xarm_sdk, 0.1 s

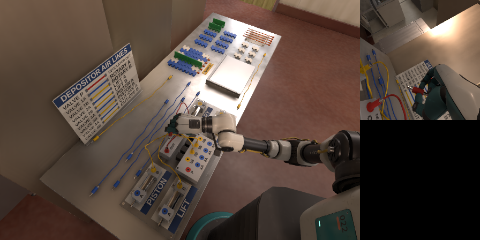R 489 -294 1009, 71 -9 -70, 65 45 61, 3, tips 18 33 107, 18 57 108, 7 45 63, -10 42 57, -22 42 52. Base. Camera 382 123 1688, 10 -58 -81, -96 -26 7
arm.set_servo_cartesian([488.7, -294.0, 1009.1, 138.8, 22.3, 106.1])
arm.set_gripper_position(24)
arm.move_thumb(18.1, 33.3, 106.6)
arm.move_index(18.4, 57.2, 108.1)
arm.move_middle(6.6, 44.7, 63.3)
arm.move_ring(-10.0, 42.4, 56.8)
arm.move_little(-22.1, 41.8, 51.8)
base.move(0.0, 0.0, 0.0)

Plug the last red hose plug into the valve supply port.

arm.set_servo_cartesian([461.6, -274.5, 985.8, 146.9, 33.9, 122.9])
arm.set_gripper_position(0)
arm.move_thumb(18.1, 38.8, 104.1)
arm.move_index(19.3, 51.8, 105.3)
arm.move_middle(6.6, 44.7, 63.4)
arm.move_ring(-10.1, 42.4, 56.7)
arm.move_little(-21.8, 41.8, 51.9)
base.move(0.0, 0.1, 0.0)
